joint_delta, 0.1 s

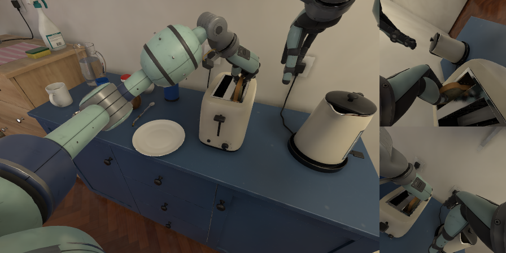R joints 104 20 -75 93 -112 97 -112, 581 -23 320, 0 0 -100, 100 0 0, 96, tips 15 -12 123, 21 106 124, 4 106 125, -13 107 122. L joints 73 25 -49 83 66 -74 -43, 684 83 215, 48 10 -87, -20 98 1, 0, tips 15 -38 125, 16 -53 126, 6 -43 74, -10 -41 66. Torso joints 335. Camera 126 33 488, 69 29 -66, 39 -92 -1

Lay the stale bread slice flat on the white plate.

L504500505496508499493500t500495498i501505499m500500499r500500499
